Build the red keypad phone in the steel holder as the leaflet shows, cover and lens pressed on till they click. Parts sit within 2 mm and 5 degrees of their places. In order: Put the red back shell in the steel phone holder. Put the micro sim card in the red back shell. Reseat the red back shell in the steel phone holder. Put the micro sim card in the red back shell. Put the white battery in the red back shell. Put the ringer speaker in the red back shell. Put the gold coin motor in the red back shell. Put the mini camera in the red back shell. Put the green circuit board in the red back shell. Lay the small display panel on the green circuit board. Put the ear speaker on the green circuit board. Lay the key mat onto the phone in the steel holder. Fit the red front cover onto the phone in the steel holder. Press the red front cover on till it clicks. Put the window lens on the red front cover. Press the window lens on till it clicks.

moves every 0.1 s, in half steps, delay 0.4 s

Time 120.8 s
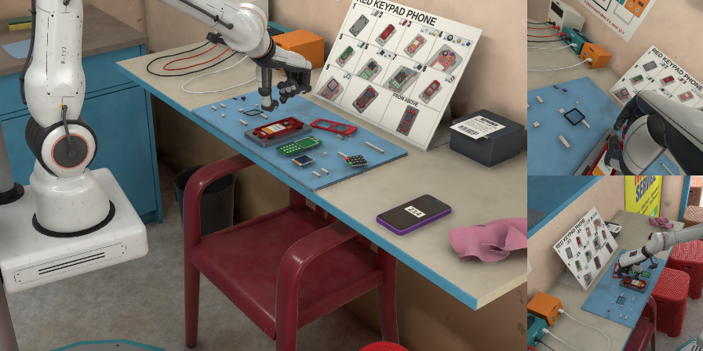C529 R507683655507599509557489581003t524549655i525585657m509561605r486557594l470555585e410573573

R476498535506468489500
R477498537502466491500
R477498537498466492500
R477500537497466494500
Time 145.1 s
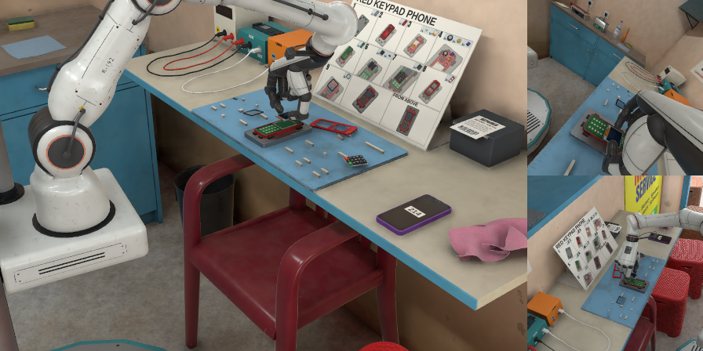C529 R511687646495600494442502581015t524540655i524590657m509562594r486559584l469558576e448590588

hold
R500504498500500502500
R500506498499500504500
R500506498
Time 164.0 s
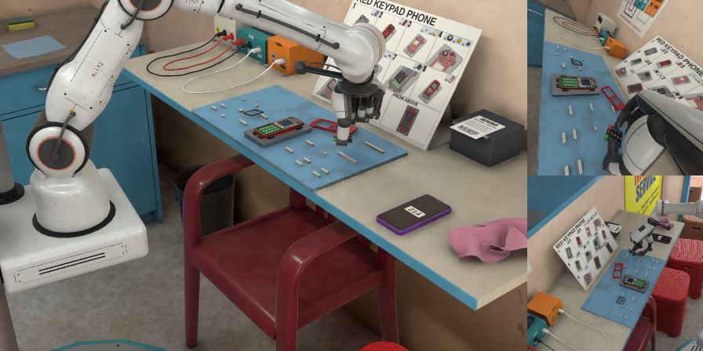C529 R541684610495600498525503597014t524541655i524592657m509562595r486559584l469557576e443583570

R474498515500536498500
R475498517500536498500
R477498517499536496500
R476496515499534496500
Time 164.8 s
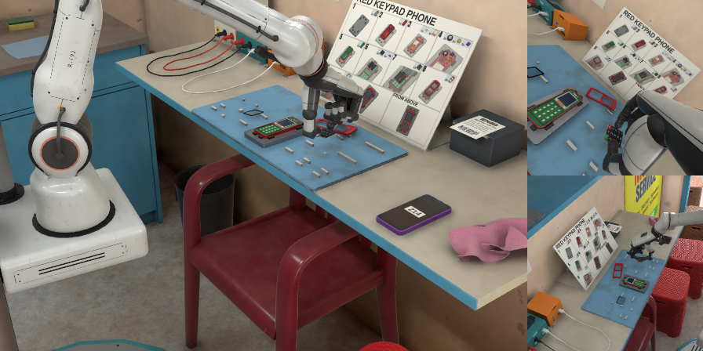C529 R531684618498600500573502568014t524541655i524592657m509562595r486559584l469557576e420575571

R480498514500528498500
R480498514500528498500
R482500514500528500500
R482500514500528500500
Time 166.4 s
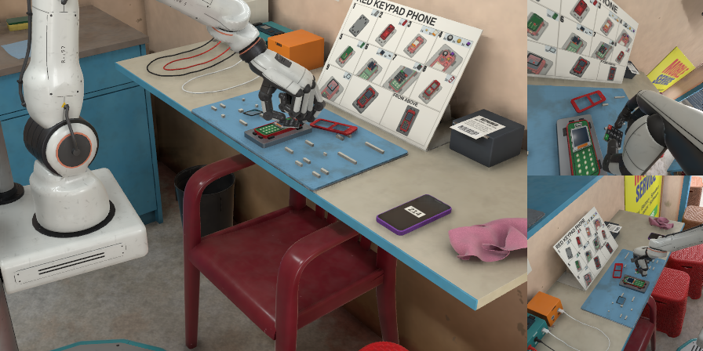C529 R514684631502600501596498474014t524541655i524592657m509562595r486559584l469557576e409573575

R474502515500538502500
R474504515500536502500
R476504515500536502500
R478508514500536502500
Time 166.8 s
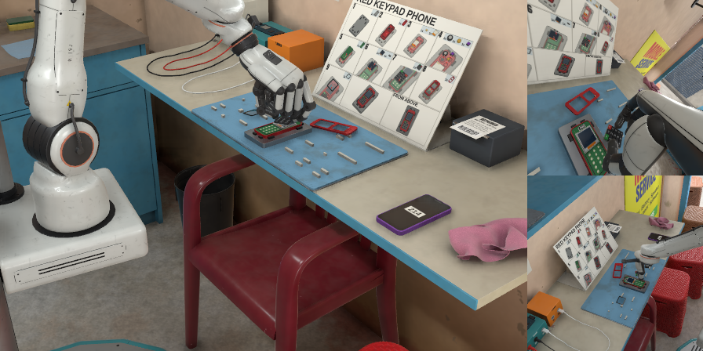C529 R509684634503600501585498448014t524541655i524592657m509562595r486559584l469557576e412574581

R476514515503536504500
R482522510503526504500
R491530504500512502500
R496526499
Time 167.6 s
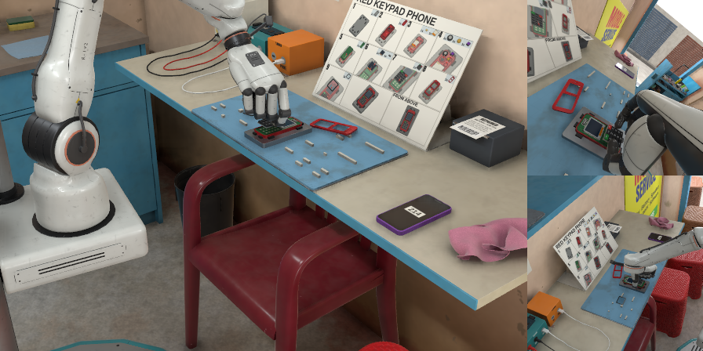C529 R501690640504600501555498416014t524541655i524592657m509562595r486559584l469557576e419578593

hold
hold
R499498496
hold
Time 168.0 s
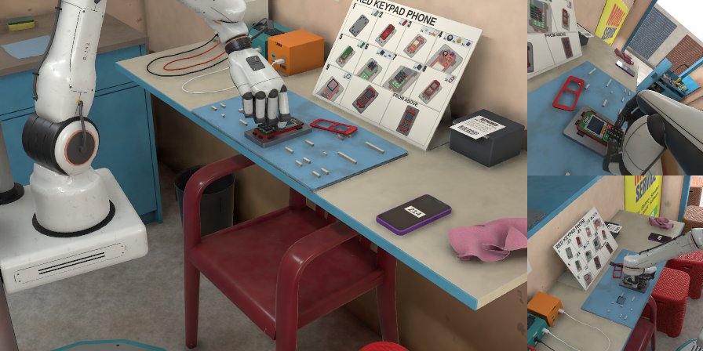C529 R501690640503600501555499416014t524541655i524592657m509562595r486559584l469557576e420579593

hold
R500500498
R500502498
R499506496
hold
R500500498
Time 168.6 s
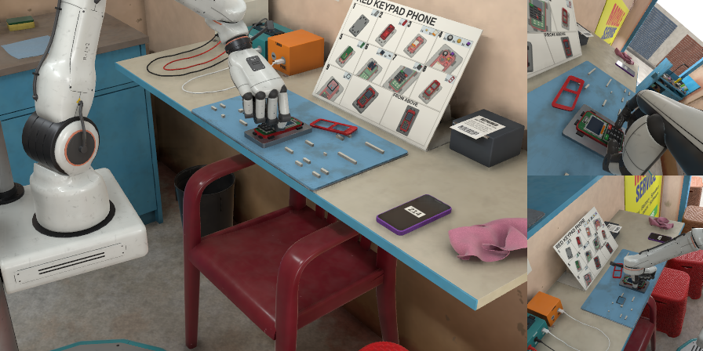C529 R501690640503600501555499416014t524541655i524592657m509562595r486559584l469557576e420579593

hold
hold
Rt500502499i500498499
Rt499500500i500499500
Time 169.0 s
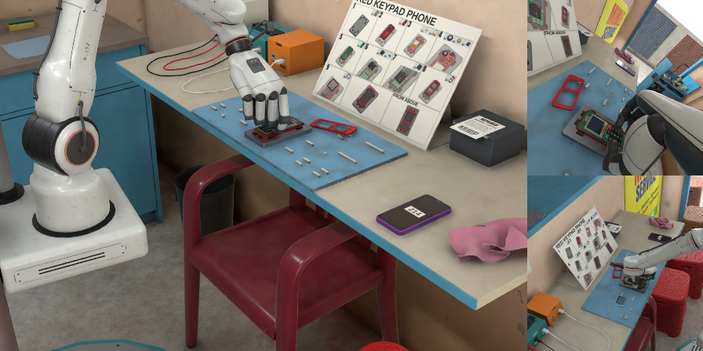C529 R501691639503600501555499416014t524541655i524592657m509562595r486559584l469557576e420579593

Rt500499500i500501500
Rt500498500i500502500
hold
Rm500499505r500500503l501498503
R500494498m500499508r500501505l501498506
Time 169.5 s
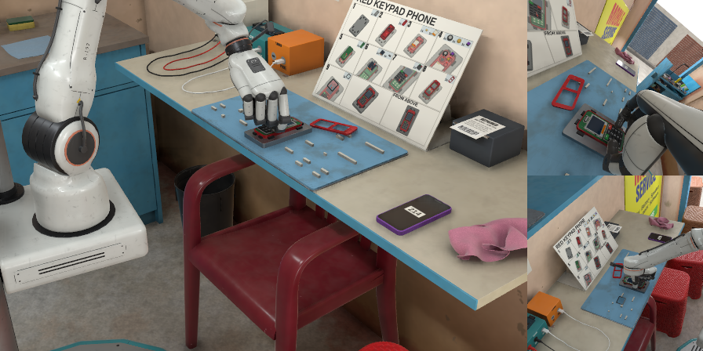C529 R501691640503600501555499416014t524541655i524592657m509562595r486559584l469557576e420579593

R500488498m500500508r500501505
R500474498m500501505r500500503l500501504
R500460498r500499502l500500503
R500462498m500500502r500499502
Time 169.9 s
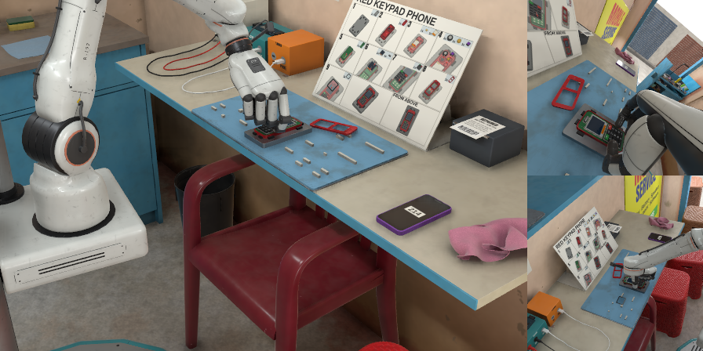C529 R501691640503600501555499416017t524539655i524594657m509561600r486559587l470556579e420579593

R499480496r500499502
Rr500499502
hold
Rr500499501
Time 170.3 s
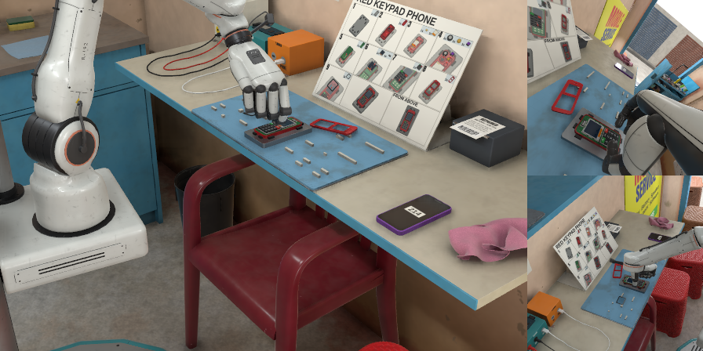C529 R501684640504600501555499416017t524539655i524594657m509562605r486558591l469555584e418577591

R504498501500492498500t500495500i499505500
R515498503500478498500t499492501i499508500
R523498504500468500500
R525498503500464500500
R523498504500464500500t500499500
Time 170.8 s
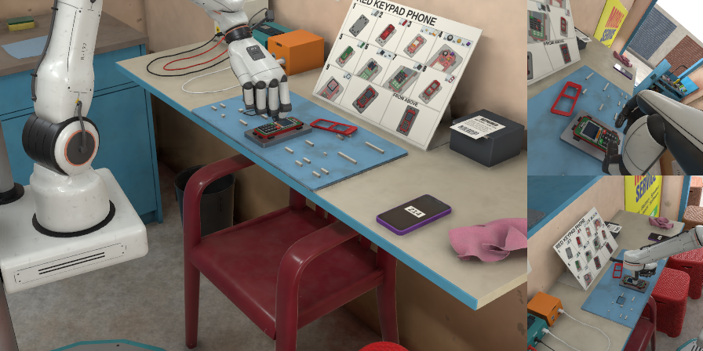C529 R502684640504600501555499417017t524539655i524594657m509562605r486557593l469555584e418577590

R525498503500464500500
R525498503500464498500
R525498505500464498500
R525498503500466498500
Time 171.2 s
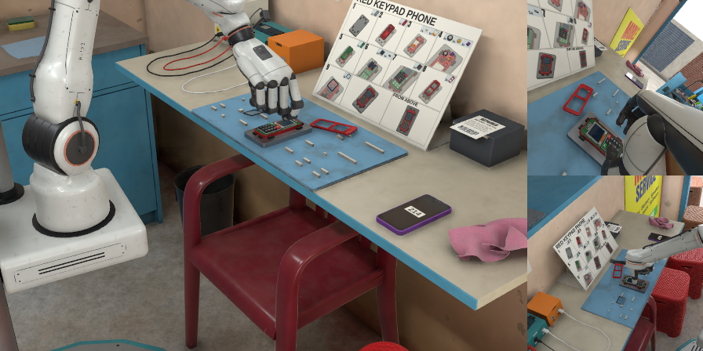C529 R507684641503600501574498433029t523531656i523602657m509562605r486557593l469555584e416576587

R525496503500464500500
R523496504500464500500
R525498505500464498500
R525498505502466498500
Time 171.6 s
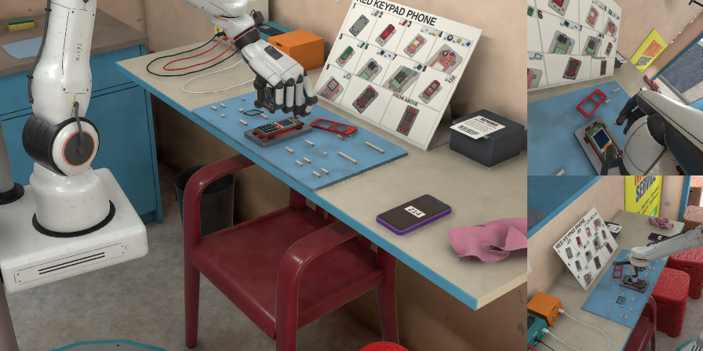C529 R512684643502600500589498455029t523531656i523602657m509562605r486557593l469555584e416575584

R525498503502464500500
R525496503502464500500
R525496505502464500500
R525496505500464500500
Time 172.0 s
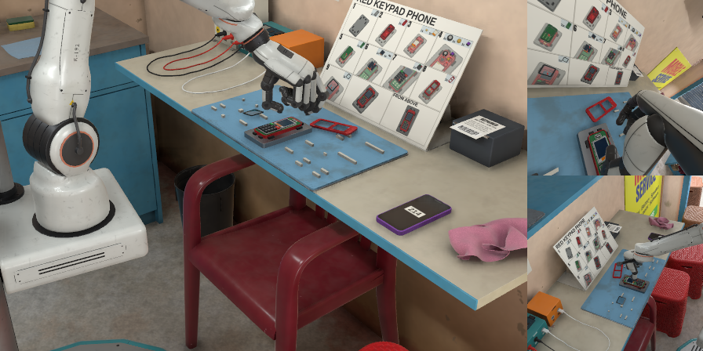C529 R518684644502600499598498482029t523531656i523602657m509562605r486557593l469555584e416575582

R527498503500466500500
R527498503502466500500
R525498503502466500500
R525496503502466500500
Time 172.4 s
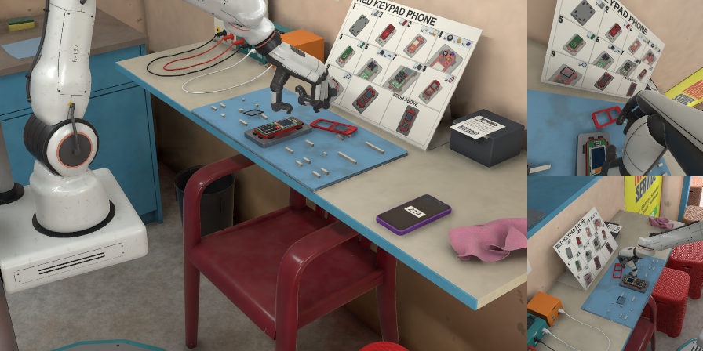C529 R523684646501600499600500509029t523531656i523602657m509562605r486557593l469555584e418575581

R527496503502466500500
R527498503502466500500
R525498503502466500500
R525498503502466500500
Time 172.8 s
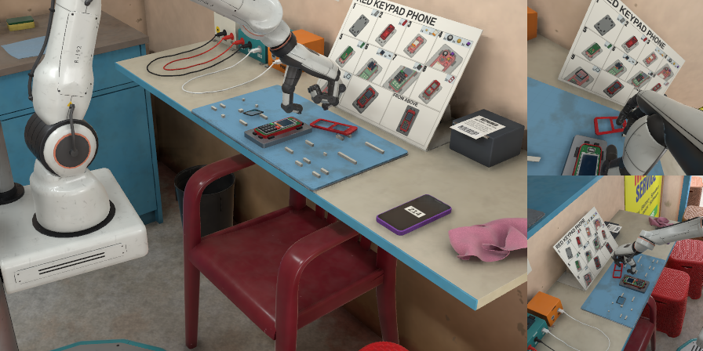C529 R529684647500600498593501535029t523531656i523602657m509562605r486557593l469555584e422576581

R525500503502466502500
R525506503500466502500
R525516505502466502500
R519526504502472502500
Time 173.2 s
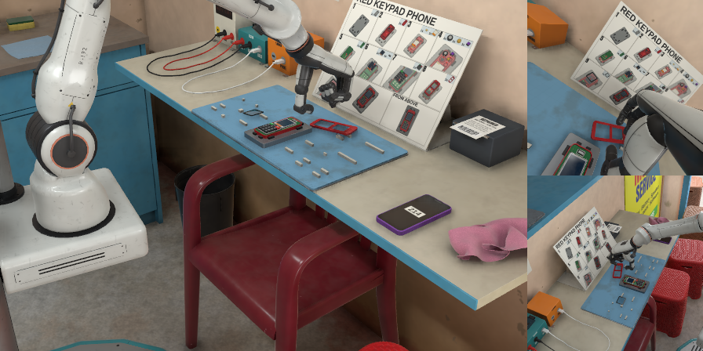C529 R535684648500600497581501559029t523531656i523602657m509562605r486557593l469555584e428578581

R508532500
R500526498
R498514498
hold
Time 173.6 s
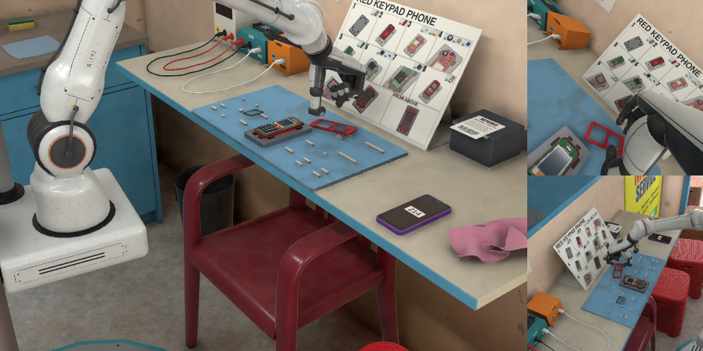C529 R540687650500600497563503578029t523531656i523602657m509562605r486557593l469555584e438583583

hold
hold
R500506498
R498514498
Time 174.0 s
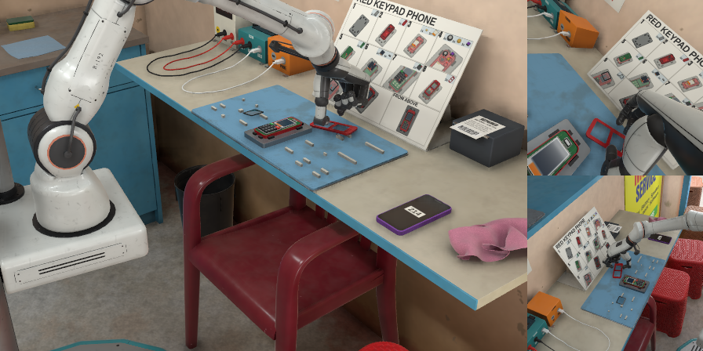C529 R541692650499600498560502580029t523531656i523602657m509562605r486557593l469555584e439584584

R498518498
R500514498
R500512498
R498506498
R498502498
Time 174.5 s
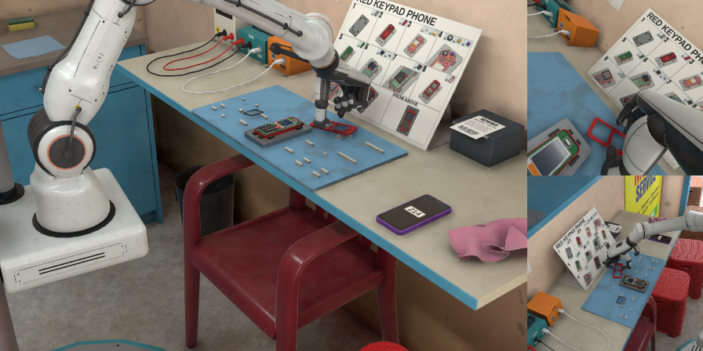C529 R541694650499600498561502580029t523531656i523602657m509562605r486557593l469555584e440584584

hold
hold
Rt500503499i500497499
Rt501505499i501495499
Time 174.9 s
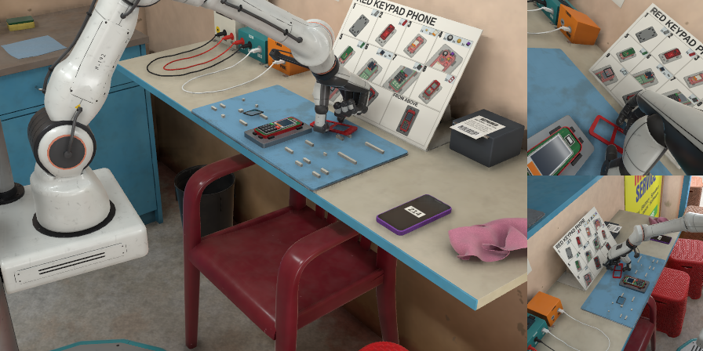C529 R541696650499600498560502580029t523531656i523602657m509562605r486557593l469555584e441585584

hold
Rt501506500i501495500
Rt500502499i500498499
Rt500505498i500496498m500500496r500501497l501501497
Rm500499495r500500496l501501496
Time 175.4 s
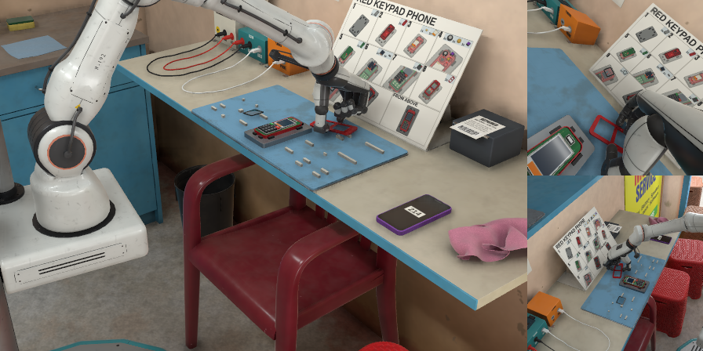C529 R541697650499600498560502580024t524534655i524599656m509562605r486557593l469555584e441585584

Rm500500495r500500496
Ri501495499m500500495r500500496l501501497
Rm500500496r500500496l501501497
Rm500500496r500501496l500501497
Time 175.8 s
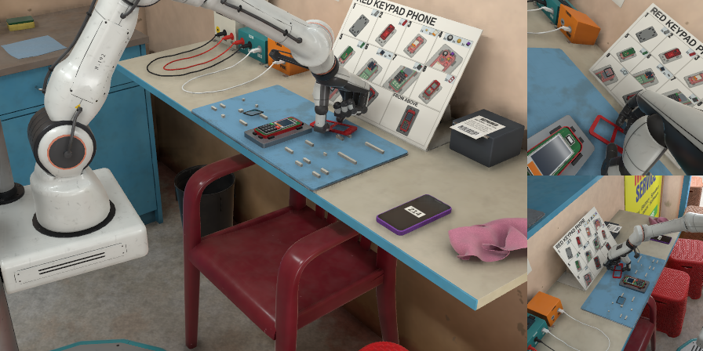C529 R541697650499600498560502580024t524535655i524599656m509562602r486557591l470556581e441585584

Rm500500496r500501496l500501497
R498492498m500500496r500501496l500501497
R498484498m500501496l500501497
R500468498r499501497
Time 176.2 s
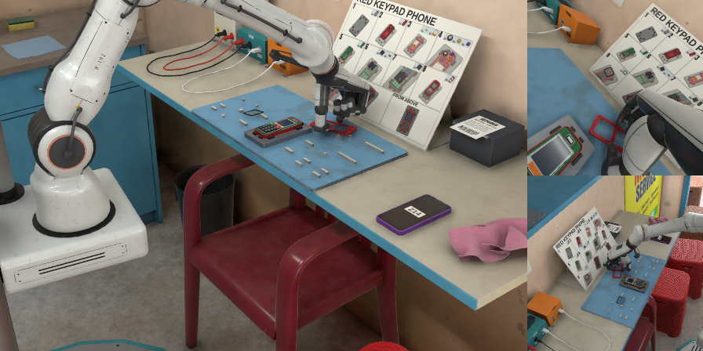C529 R541696650499600498560502580024t524535655i524599657m509562596r486557586l470557577e441585584

R498454498500496500500
R487450496500484500500m500501499r499502499
R475456495500474500500
R468472494500468502500
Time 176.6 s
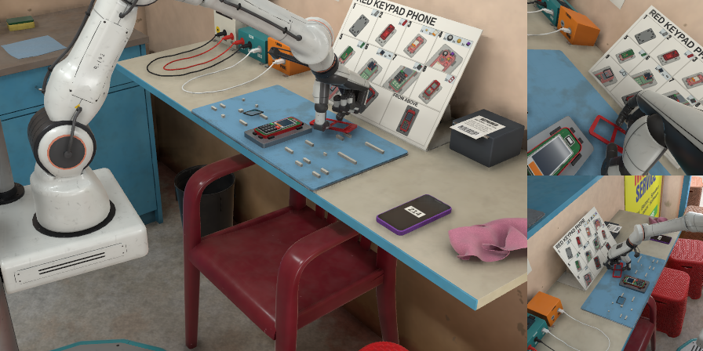C529 R541693650499600498561502580025t524535655i524599657m509563591r486558582l469559574e440584584

R466490492501464504500
R464498493499462504500
R464500493499462504500
R464500493501462504500
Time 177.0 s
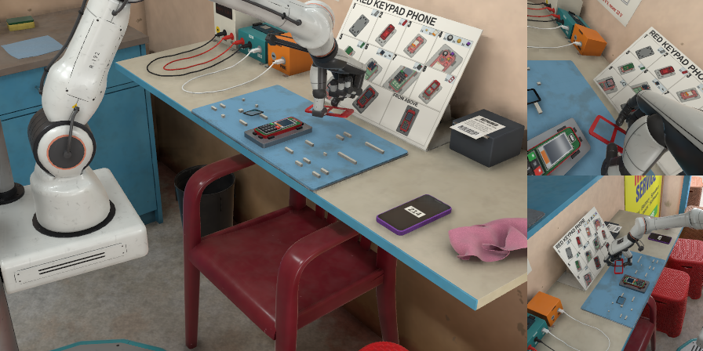C529 R536684649500600498546502589025t524535655i524599657m509563590r485560581l469559574e437582582

R466500492501462506500
R466500492499464506500
R464500493499464504500
R462500493501462504500
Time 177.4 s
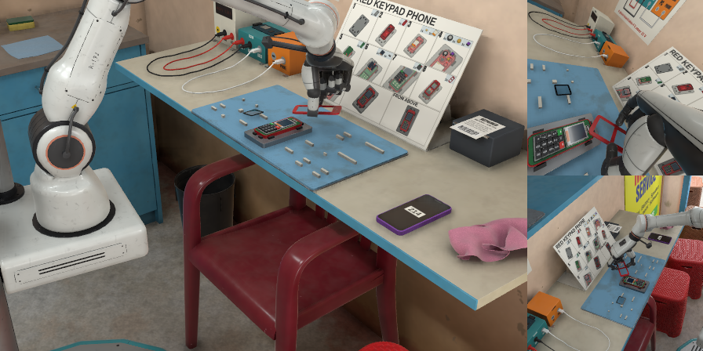C529 R529684648500600497518503598025t524535655i524599657m509563590r485560581l469559574e438582581

R464500493501464506500
R466500492499464506500
R464500495499462504500
R464502495499462504500
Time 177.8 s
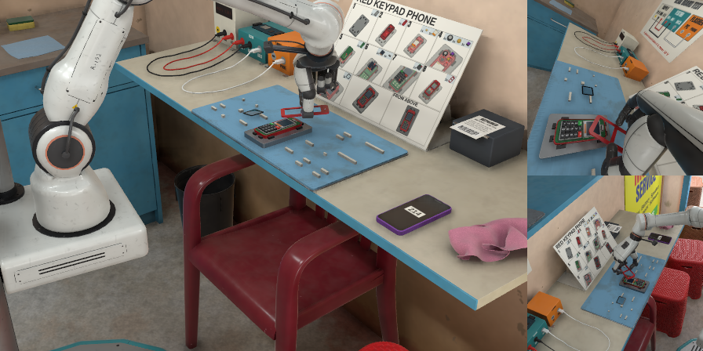C529 R521684646499600497490503600025t524535655i524599657m509563590r485560581l469559574e439583581

R464502493499464506500
R464506493499462506500
R466512494501466504500
R477526496499478504500
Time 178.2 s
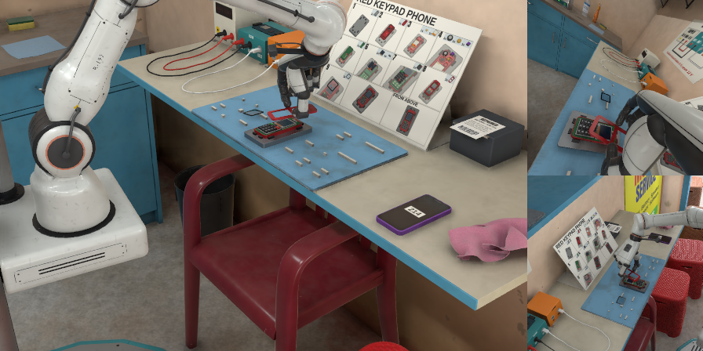C529 R514684645498600496463503593025t524535655i524599657m509563590r485560581l469559574e441585583

R489532496499490504500
R498522498
hold
hold
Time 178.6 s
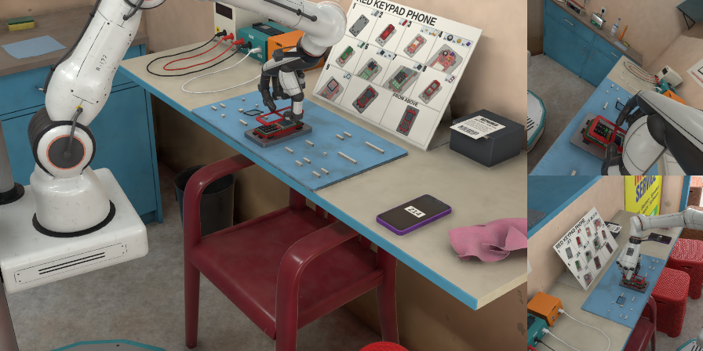C529 R507687644497600496442502582025t524535655i524599657m509563590r485560581l469559574e443586585

hold
R500502498498500502500
R500506498495500507500
R500506498
R500504500
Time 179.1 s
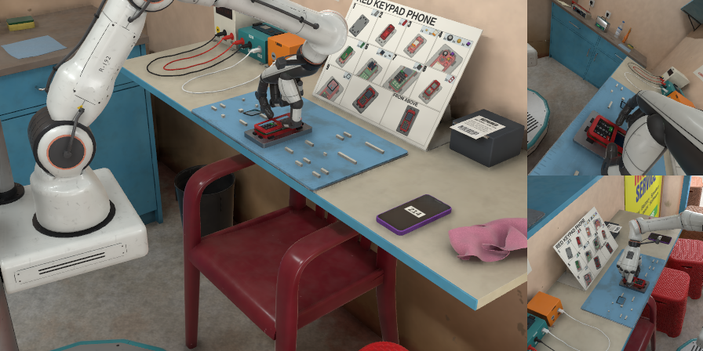C529 R507690644496600496441501581025t524535655i524599657m509563590r485560581l469559574e445587585

R498500498
hold
hold
Rt500504499i500496498
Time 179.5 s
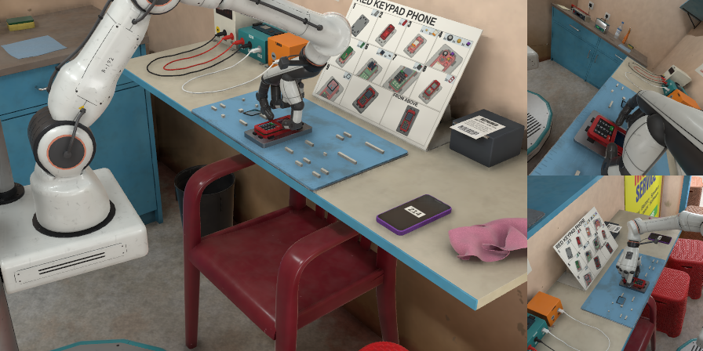C529 R507691644492599493441501581025t524535655i524599657m509563590r485560581l469559574e447589586

Rt500501500i500499500
Rt500499500i500501500
Rt500498500i500502500
Rt500497500i500503500
Rm500499505r500499502l501498503
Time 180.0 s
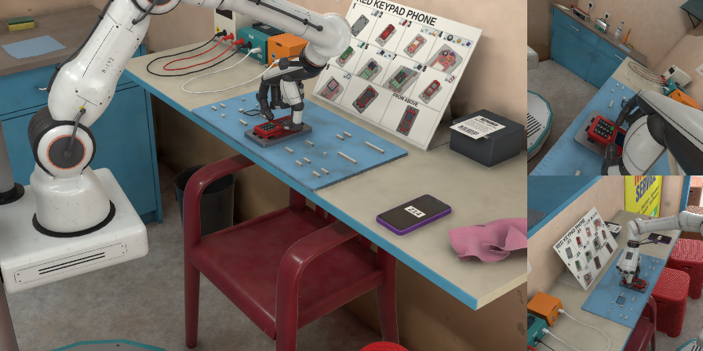C529 R507691644493600493441501581025t524535655i524599657m509563590r485560581l469559574e447589586

Rm500498510l501497504
Rm500498510r500498508l500499503
Rm500500508l501499507
R500490498m500501505r500499504l501499506
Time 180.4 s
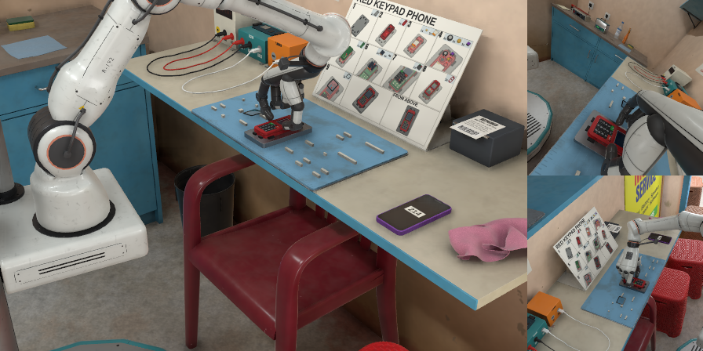C529 R507691644493600493441501581029t524532655i524601657m509563590r485560581l469559574e447589586

R500484498t500506500i500497500m500501504r500499506l501499506
R500482500503500495500t501508500i501491500m500500502
R502484502506502491500i501491500r500500503
R502484502508502490500t500504500
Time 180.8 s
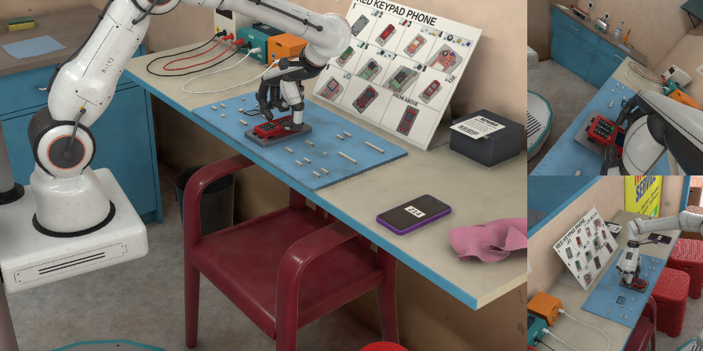C529 R507691644492599493441501581029t524531655i524602657m509562603r486558589l470556581e447589586

R502486502508502490500
hold
R500496498t500502500
Rt500499499i500498499m500500499l500500499
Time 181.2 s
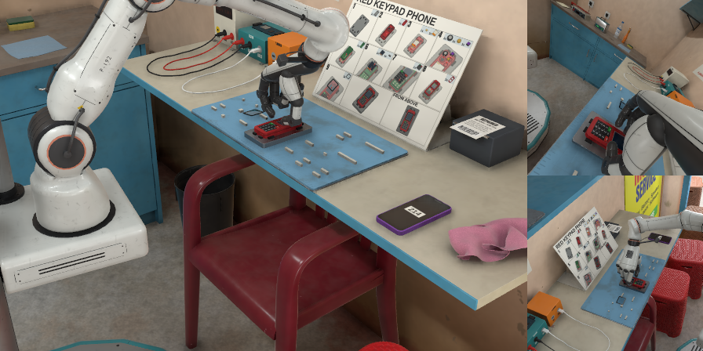C529 R508688644497600497442501581017t524539655i525593657m509562605r486557594l470555585e444587585

Rt500499500i500499500m500500501l501500500
Rt500499500i500498500m500500501
Rt501502500i499500500
R498500500
